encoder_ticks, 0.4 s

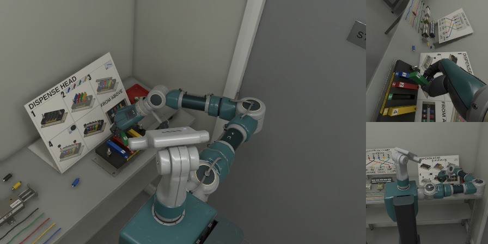R joints 112 92 -119 112 109 -44 -63, 468 -336 142, 34 -9 -94, 41 91 5, 10, tips 15 34 124, 24 59 125, 7 59 125, -10 43 56, -22 41 51. Torso joints 723. Base. Camera -190 478 1331, 31 -61 -73, -82 -56 12
3319,3100,689,3325,3286,1553,1330,10,15,34,124,24,59,125,7,59,125,-10,43,56,-22,41,51,723,0,0,2048

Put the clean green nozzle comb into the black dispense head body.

3302,3057,691,3166,3508,1403,959,0,18,60,114,22,46,120,6,46,119,-10,43,55,-21,41,51,723,0,0,2048
